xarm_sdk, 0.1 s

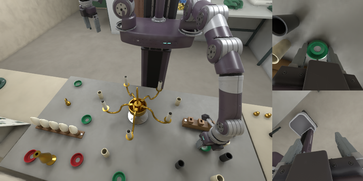R 68 -406 325, 0 1 -100, -46 -89 -1, 94. L 567 322 15, -1 0 -100, 25 -97 0, 55. Base. Camera 825 47 670, -63 -15 -76, -21 98 -3
right.set_servo_cartesian([68.4, -405.6, 325.3, -179.6, 0.5, -27.3])
right.set_gripper_position(850)
left.set_servo_cartesian([567.3, 322.1, 15.4, -180.0, 0.7, 14.3])
left.set_gripper_position(496)
base.move(0.0, 0.0, 0.0)

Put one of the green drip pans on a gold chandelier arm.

left.set_servo_cartesian([569.1, 320.3, 28.8, -180.0, 0.2, 13.8])
left.set_gripper_position(406)
